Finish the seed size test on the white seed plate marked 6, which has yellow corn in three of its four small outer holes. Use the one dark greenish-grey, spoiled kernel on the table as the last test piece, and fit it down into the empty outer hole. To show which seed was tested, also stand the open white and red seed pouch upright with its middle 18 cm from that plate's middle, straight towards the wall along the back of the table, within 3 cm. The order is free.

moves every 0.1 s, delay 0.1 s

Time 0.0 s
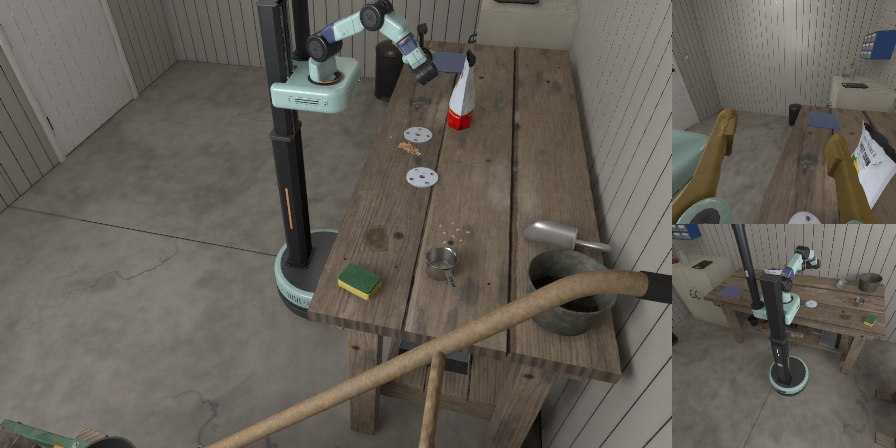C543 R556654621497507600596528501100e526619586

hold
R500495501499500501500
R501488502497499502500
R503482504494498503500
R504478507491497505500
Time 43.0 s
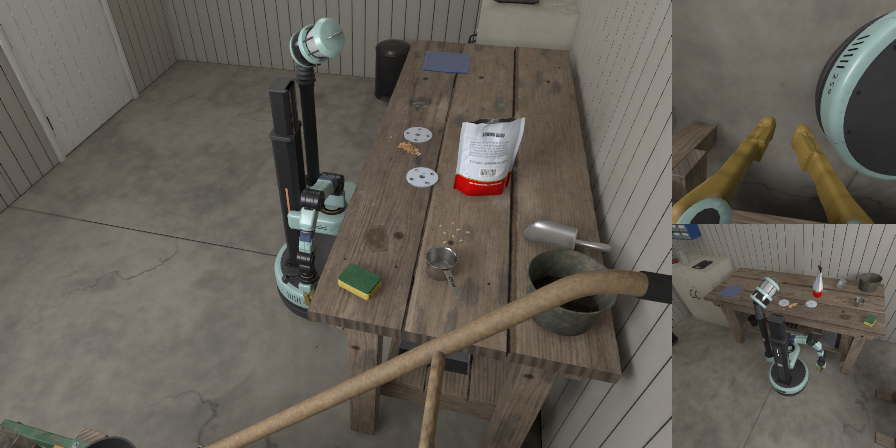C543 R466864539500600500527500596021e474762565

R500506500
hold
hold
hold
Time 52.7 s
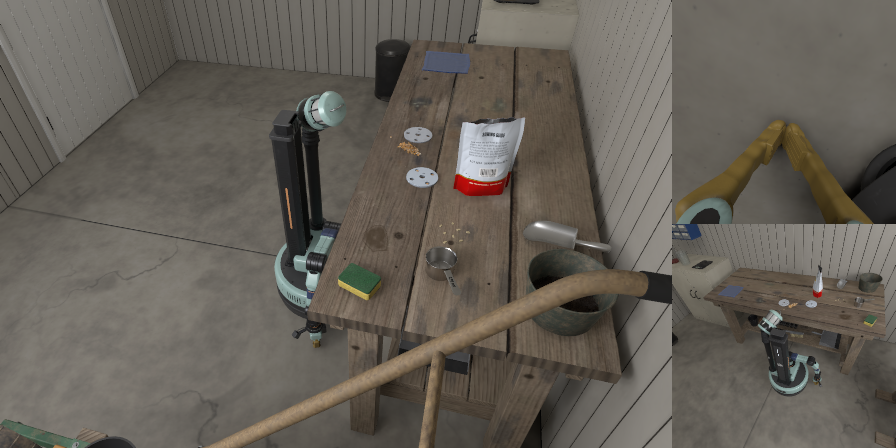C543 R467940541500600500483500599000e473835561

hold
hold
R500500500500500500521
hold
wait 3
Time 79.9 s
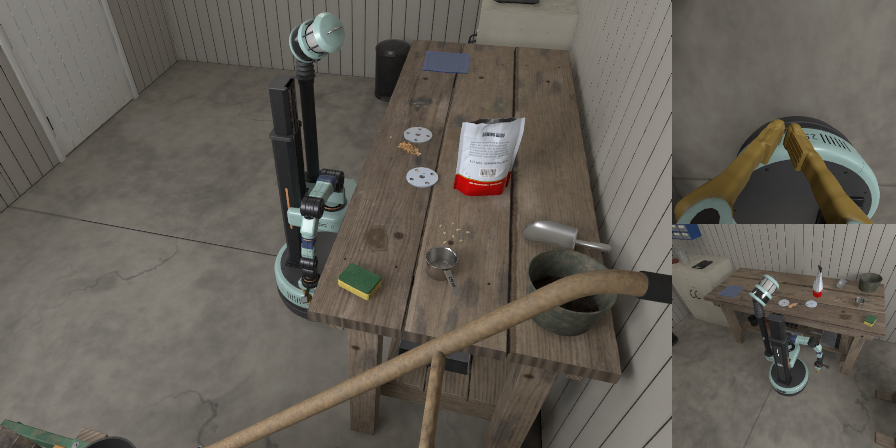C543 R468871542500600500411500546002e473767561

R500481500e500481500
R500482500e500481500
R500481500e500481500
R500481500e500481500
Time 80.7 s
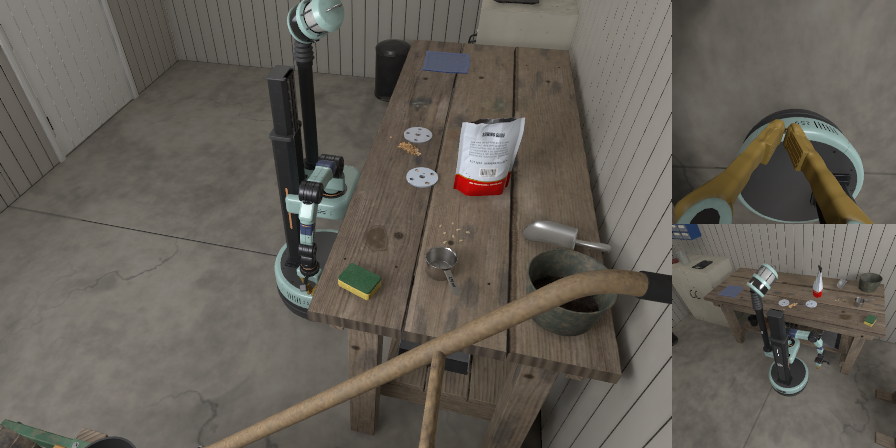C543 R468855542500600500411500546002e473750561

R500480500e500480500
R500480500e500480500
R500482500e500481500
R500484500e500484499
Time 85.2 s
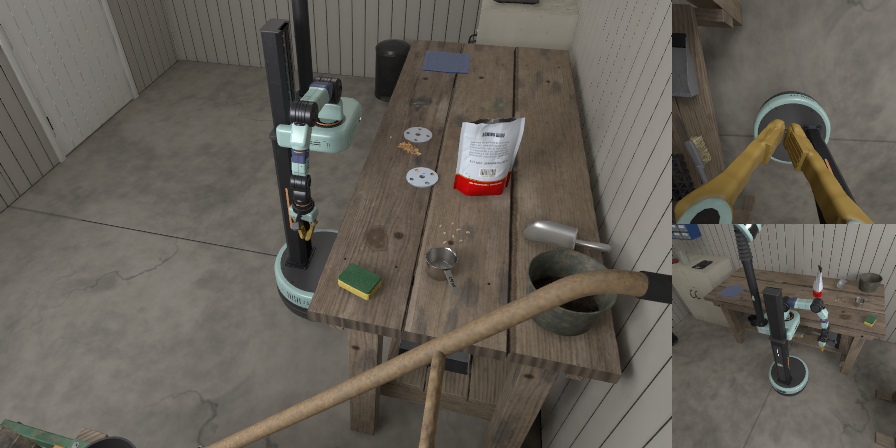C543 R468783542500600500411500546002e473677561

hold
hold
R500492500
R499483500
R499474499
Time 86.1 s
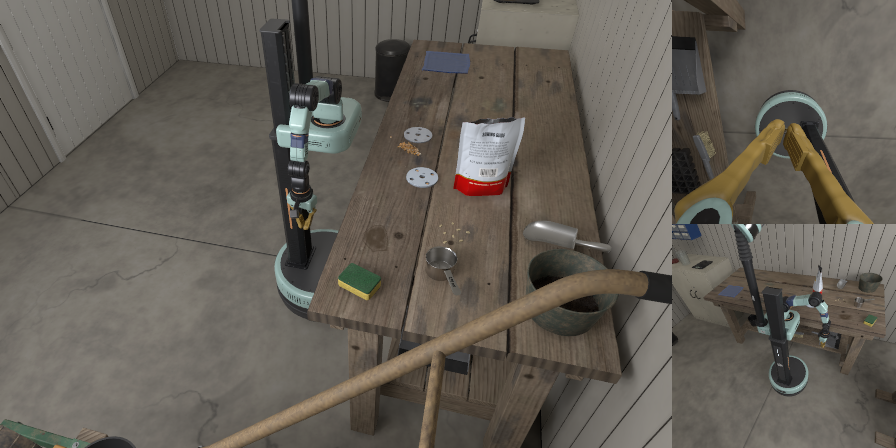C543 R467768542500600500411500546002e474664565

R502454497
R505454496
R509454495
R515457496
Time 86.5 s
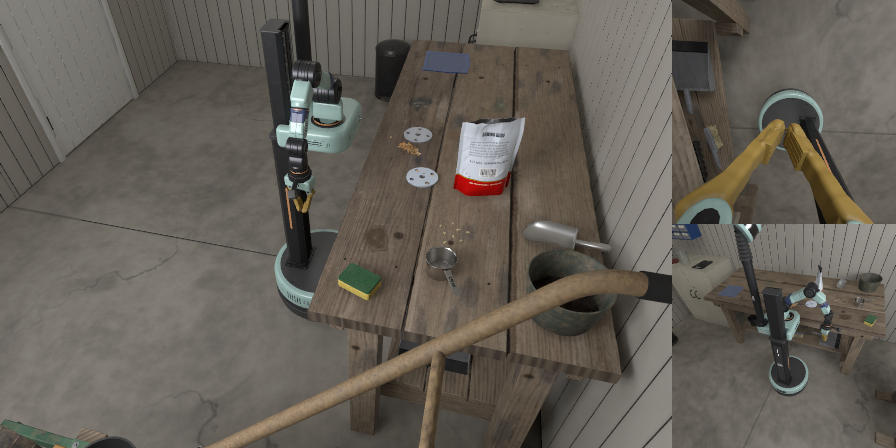C543 R468748540500600499411500546002e477651573

R521460497501498499500
R530467498501493498500
R538474500500489497500
R543482502500487496500
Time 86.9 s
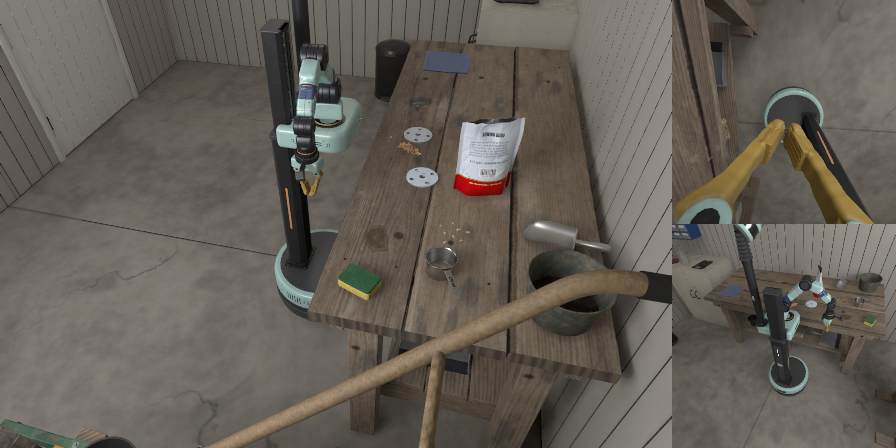C543 R477732539500600500409500543002e483643580

R545488505500486496500
R546493507500487496500
R547497510501488496500
R547500512501489496500
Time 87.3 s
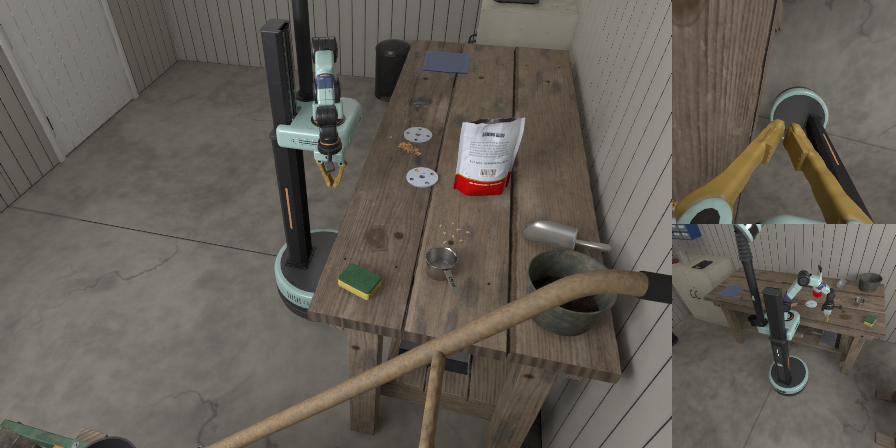C543 R495726540504600499403504525002e490641583

R546501513500490496500
R545503514500490496500
R545504515500490496500
R545505517501489497500
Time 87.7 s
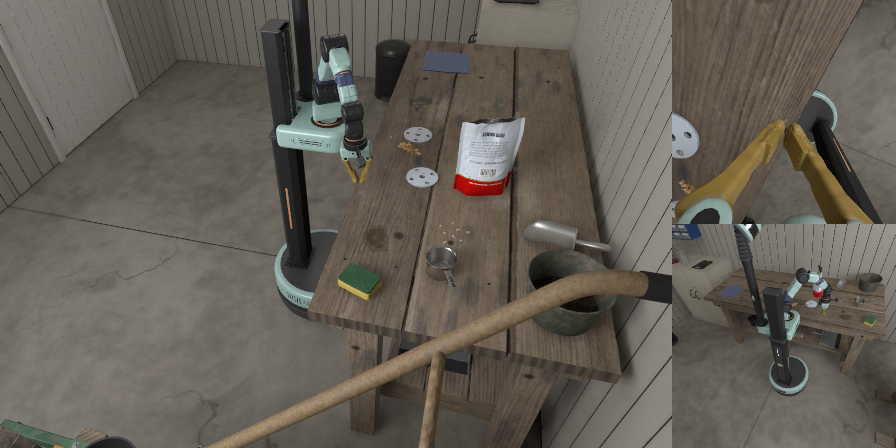C543 R514726544508600500401508510002e497640585

R545505518501489497500
R544506520500490496500
R542506521500490496500
R541507523500488496500
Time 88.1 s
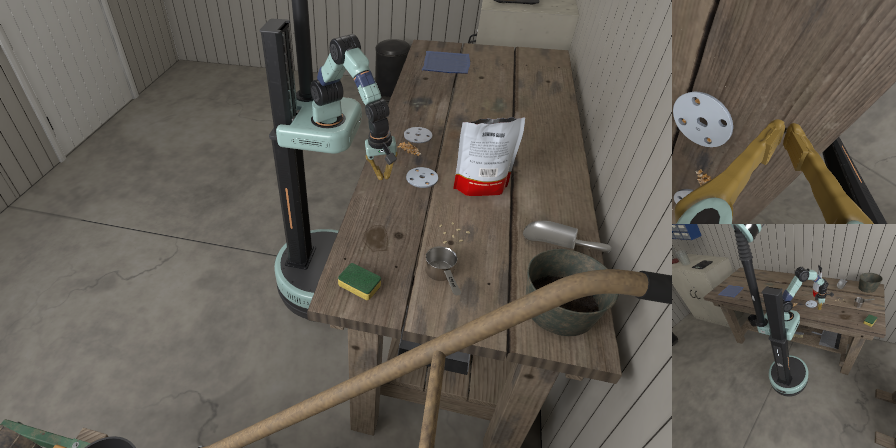C543 R533728551511599502401512495002e505642586

R540509523500488496500
R534510521501490496500
R527510518501493497500
R518510513500496498500
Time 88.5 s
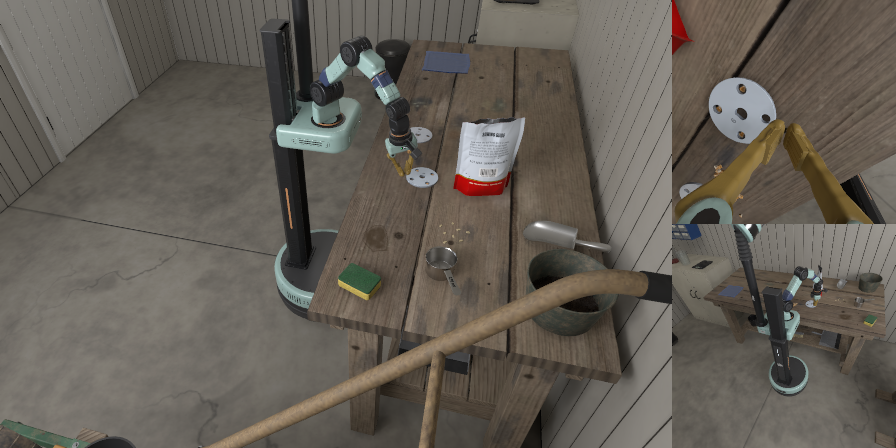C543 R550732559515599504404516479002e512644587

R511510508
hold
R501502501
R500501500
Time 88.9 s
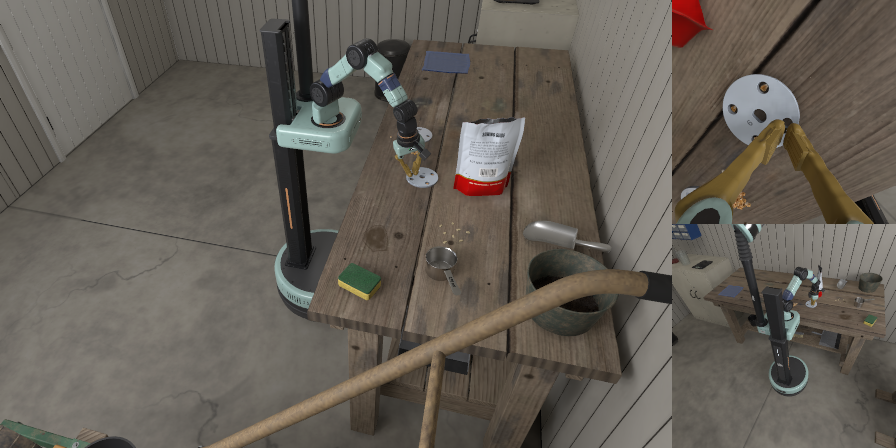C543 R555735563516599504405517475002e516646588

hold
hold
R500503501
R501507501
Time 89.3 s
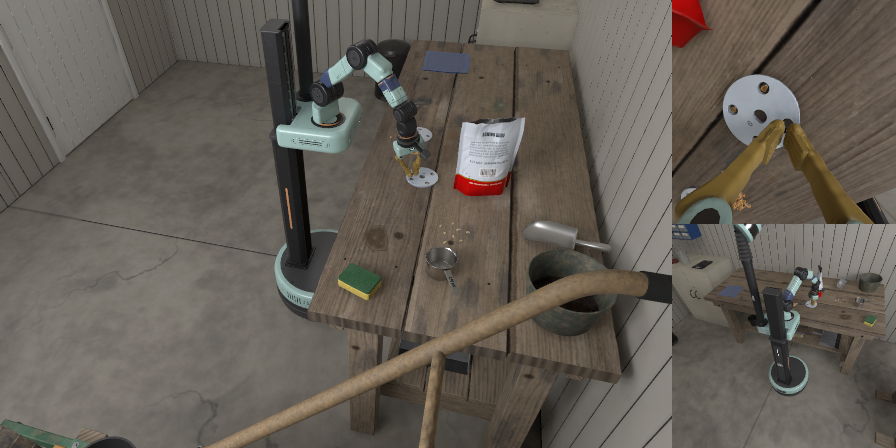C543 R555736563517599504405517475002e516647588

R501508501
R501505500
R500503500
hold
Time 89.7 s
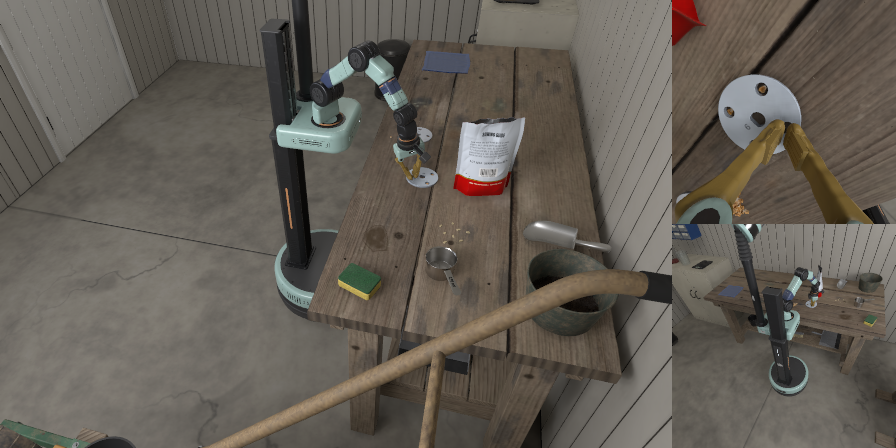C543 R556739563517599504405517475002e517648587

hold
hold
R500500500500500500503
hold
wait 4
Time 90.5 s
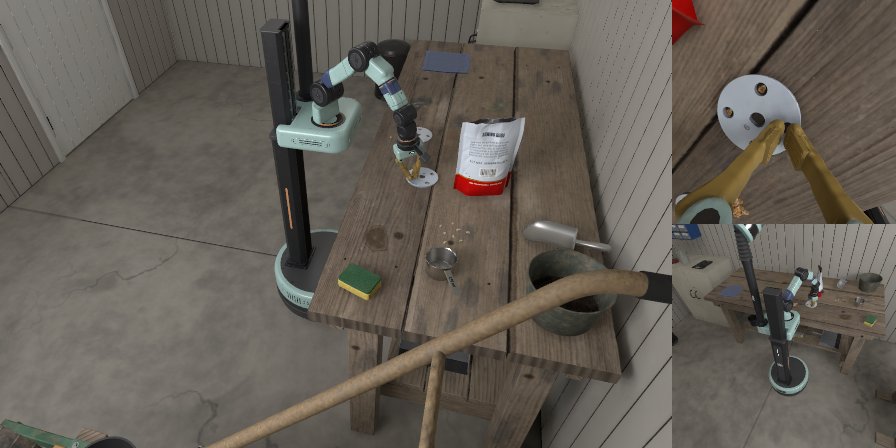C543 R556739563517599504405517475007e517648587

hold
R500497500
R500494500
R500489500
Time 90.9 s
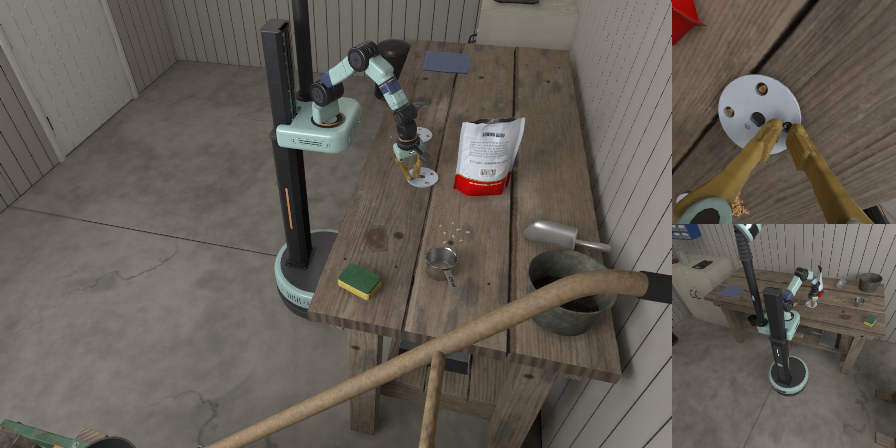C543 R556738563517599504405517475008e517648587

R500486500500500500512
R500487500
R500490500
R500494500
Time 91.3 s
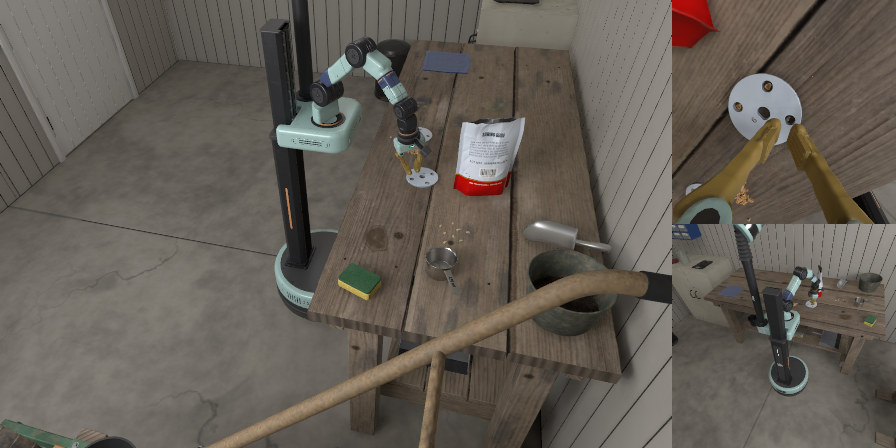C543 R556733563517599504405517475017e515645589

hold
hold
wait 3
R510507502
R519513503
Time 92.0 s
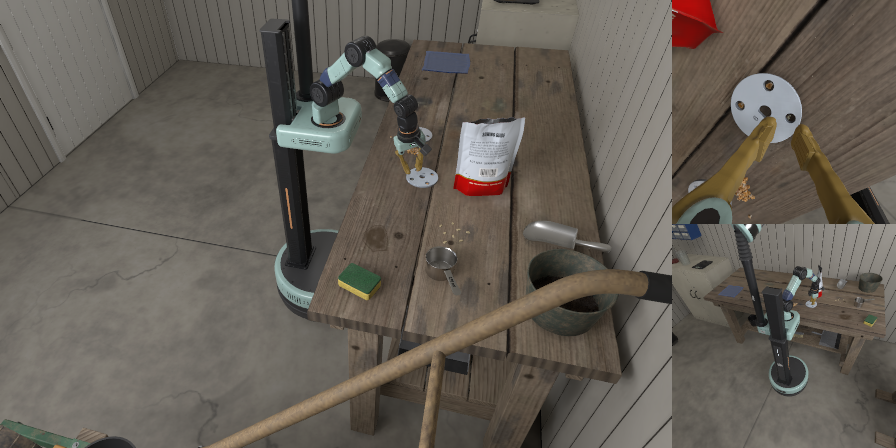C543 R556732563517599504405517475020e515645589

R516514503
R508512502
R502508501
R500504500
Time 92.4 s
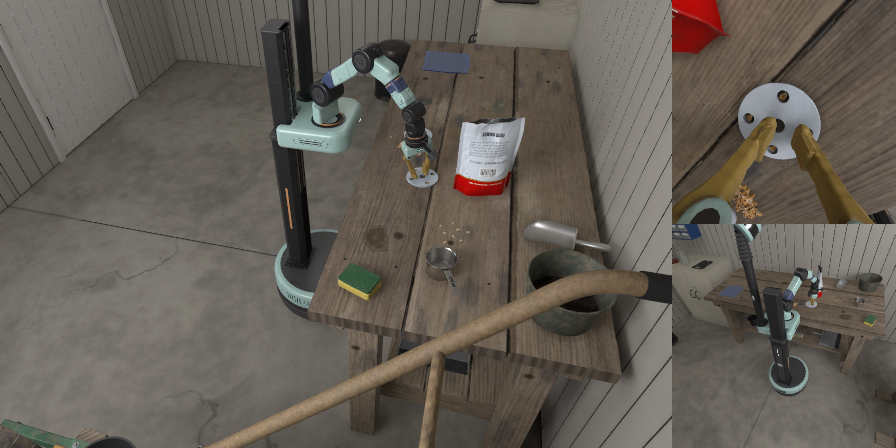C543 R561738564516599504405517475020e520649588

R500502499
hold
R499500500
R497500500
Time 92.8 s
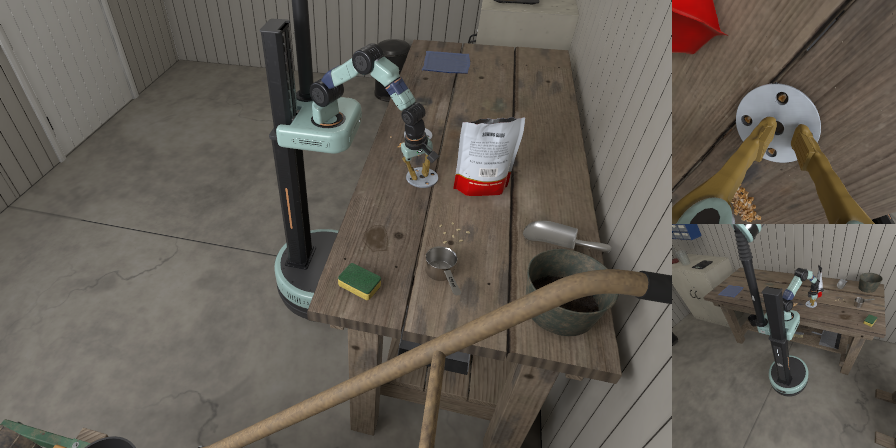C543 R561738564517599504405517475020e520650587

R497500499
R497500499
R497500499
R497500499
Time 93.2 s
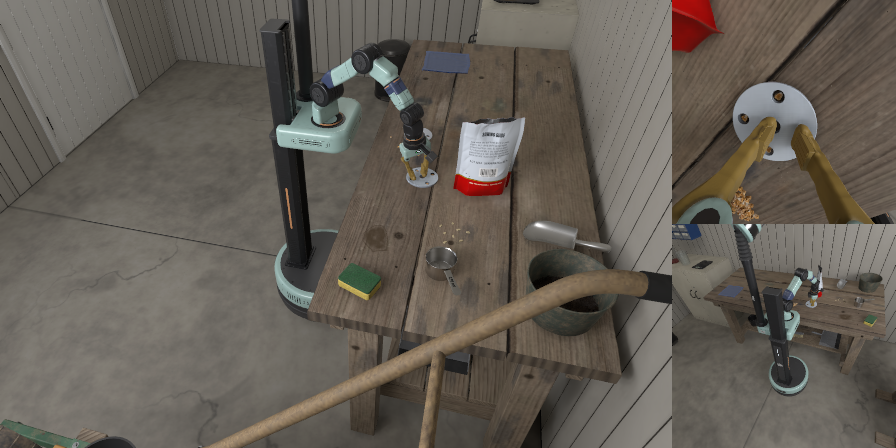C543 R560738564517598504405517475020e520650587

R497500499
R497500499
R497498499
R497495499
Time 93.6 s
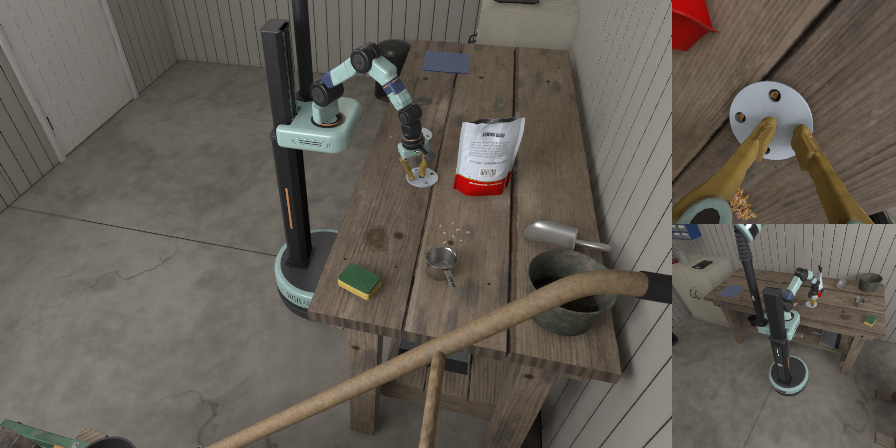C543 R559738564517598504405517475020e519649587

R496490499
R494485499
R493486500
R493491500
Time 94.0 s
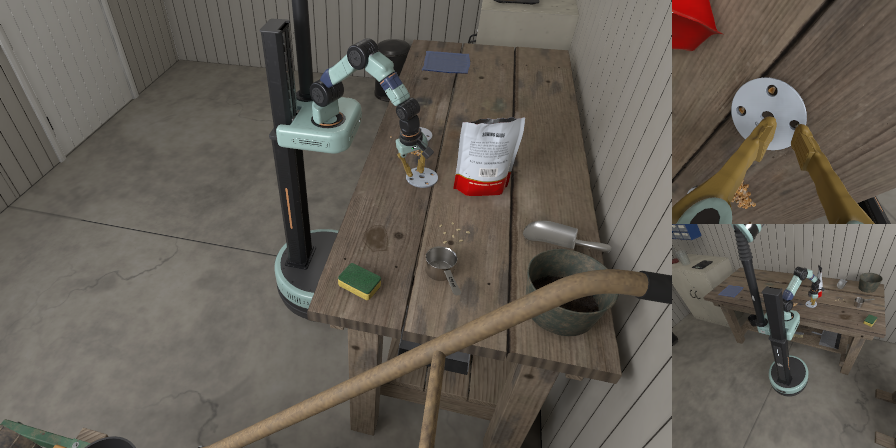C543 R557733563517598504405517475020e517647588

R496496499
hold
hold
hold
R502501500498500499500
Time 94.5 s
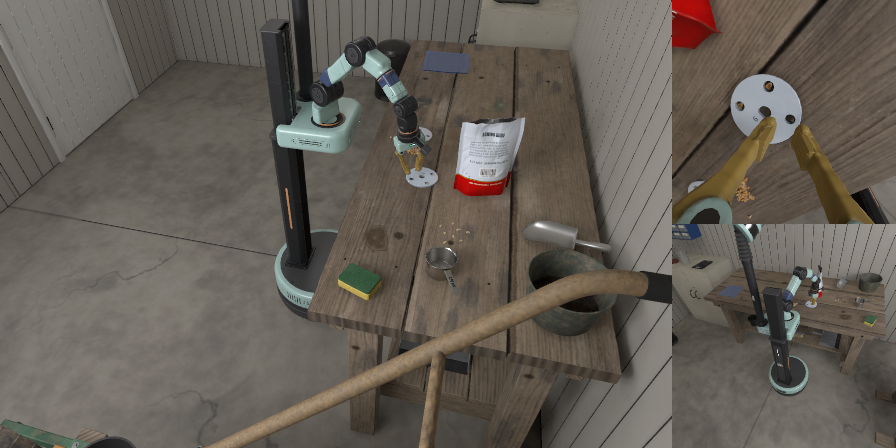C543 R555732563517599504405517475020e515645589

R503501500494500498500
R504503499490500497500
R504504499487500496500
R504505498485500496500
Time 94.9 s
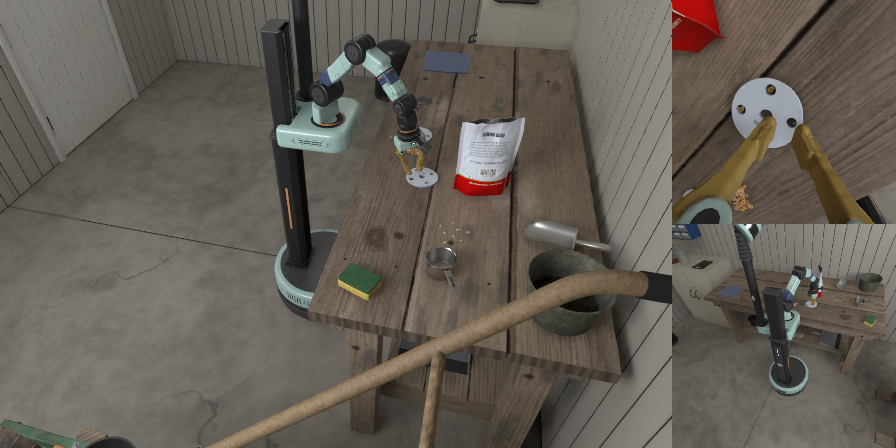C543 R557733563519598496405517474020e515644591

R504505497484500496500
R503504498486500496500
R502503499489500496500
R502503499491500497500
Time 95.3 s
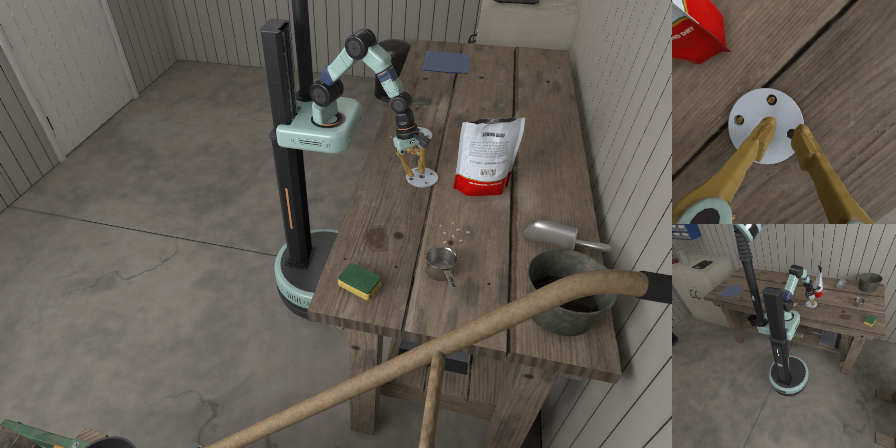C543 R558735562524594475406516470020e515642596

R501503499493500498500
R501503499495500498500
R501503500497500498500
R501504500
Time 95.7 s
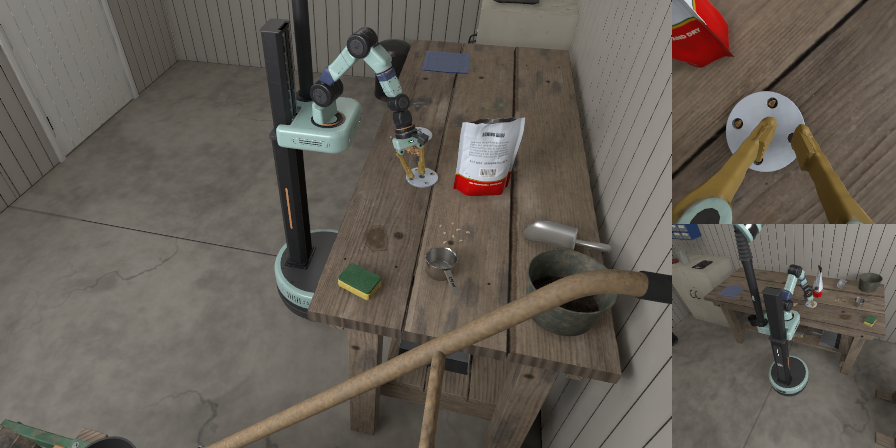C543 R559736562527590466406516468020e516642597

R501504500
R501503499
R502502499
hold
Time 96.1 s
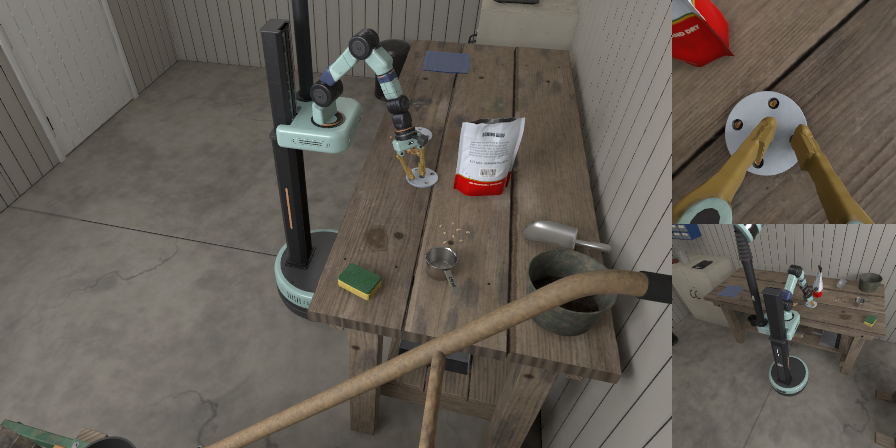C543 R559737562528589465407516468020e518643597

R502502500
R502500499
R501497499
R500494500
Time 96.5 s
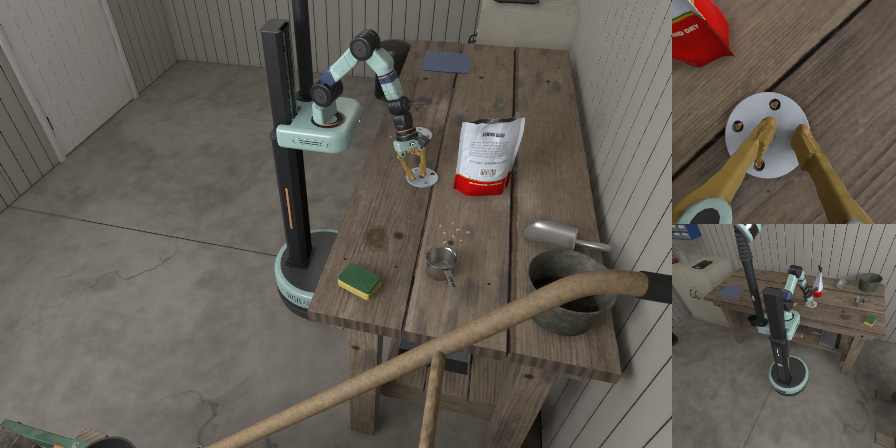C543 R560738562527589465407516468020e518644597

R496491501
R492488501500500500510
R490489501
R490493501
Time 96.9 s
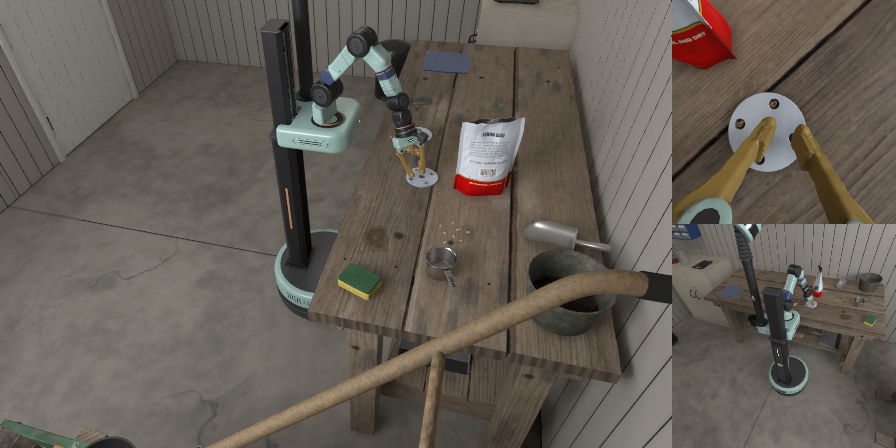C543 R558734562528589464407516468020e515641598

R493498501
hold
hold
hold
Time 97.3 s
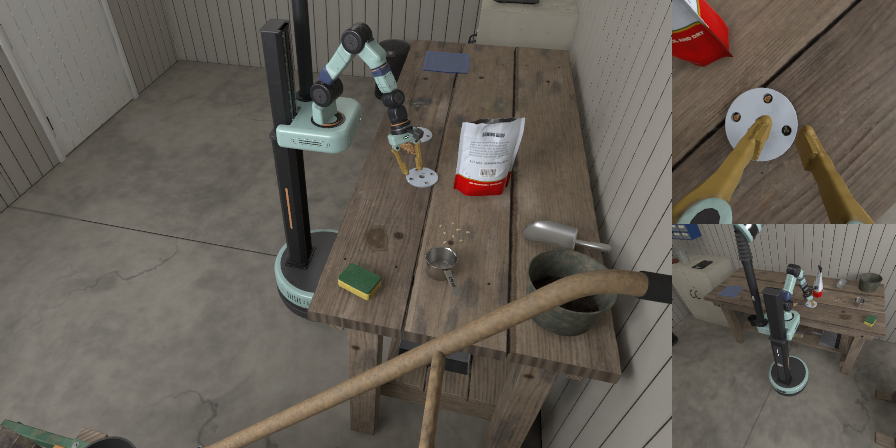C543 R556733563528589464407516468030e513639599

hold
hold
R500492500500500500511
R499484500500500500533
R498475500
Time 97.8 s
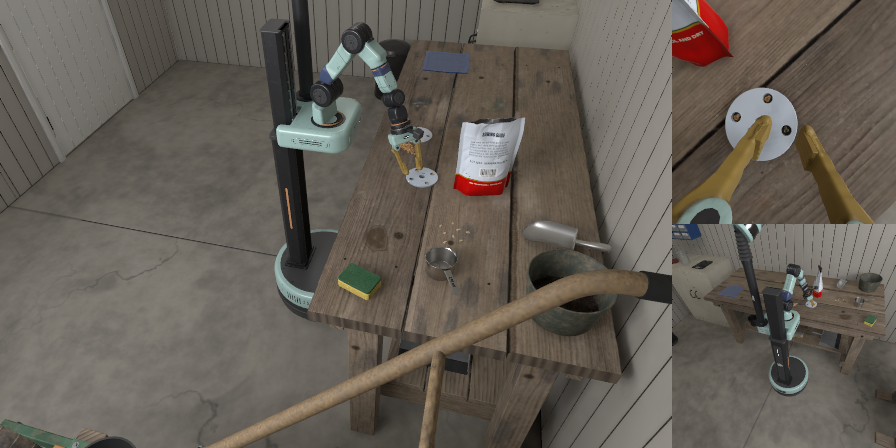C543 R556731563527589464407516468030e512639600

R496468500500500500540
R495466501500500500538
R494468502500500501521
R494476502
